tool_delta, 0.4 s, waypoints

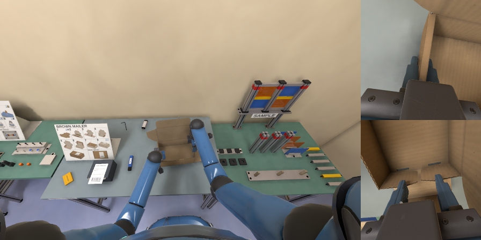R 87 789 457, 0 100 2, -14 -2 99, 53. L -146 842 427, -7 85 53, 99 0 13, 14. Base. Camera 870, 0 75 66, 100 0 0

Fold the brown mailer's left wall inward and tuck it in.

R499500511502500500501 L490500517499499500515 B500500500
